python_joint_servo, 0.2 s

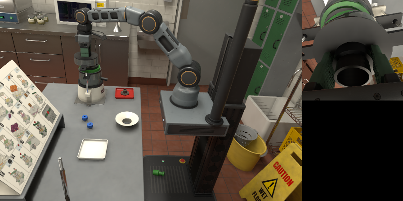R joints 16 38 61 1 80 -18, 599 -154 1102, 1 1 -100, -2 100 1, 57. Torso joints 521. Base. Camera 356 991 1555, -10 -84 -54, -99 6 9
arm.servo_j([0.282, 0.667, 1.067, 0.012, 1.400, -0.307])
arm.gripper.move(0.057)
torso.move(0.521)
base.move(0.000, 0.000, 0.000)

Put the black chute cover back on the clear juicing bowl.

arm.servo_j([0.301, 0.632, 1.142, 0.004, 1.364, -0.305])
arm.gripper.move(0.047)
